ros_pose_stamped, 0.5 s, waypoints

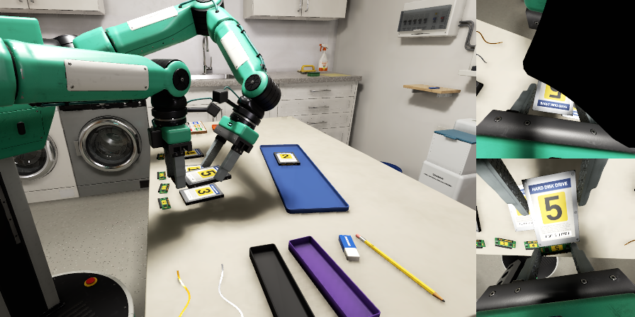R 470 237 897, 1 -1 -100, 91 -42 2, 54. L 515 309 901, -25 -55 -79, -90 43 -2, 69. Camera 908 -124 1163, -55 74 -38, 80 60 0
right_pose: {position: {x: 0.4702, y: 0.2366, z: 0.8965}, orientation: {x: 0.842, y: 0.539, z: 0.004, w: 0.007}}
right_gripper: {position: 0.0539}
left_pose: {position: {x: 0.5146, y: 0.3092, z: 0.9008}, orientation: {x: 0.502, y: -0.804, z: 0.177, w: 0.267}}
left_gripper: {position: 0.0691}

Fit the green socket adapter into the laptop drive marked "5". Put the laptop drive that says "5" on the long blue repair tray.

right_pose: {position: {x: 0.4658, y: 0.2273, z: 0.8980}, orientation: {x: 0.850, y: 0.527, z: -0.010, w: 0.015}}
right_gripper: {position: 0.0440}
left_pose: {position: {x: 0.5113, y: 0.3041, z: 0.9004}, orientation: {x: 0.496, y: -0.804, z: 0.179, w: 0.276}}
left_gripper: {position: 0.0594}
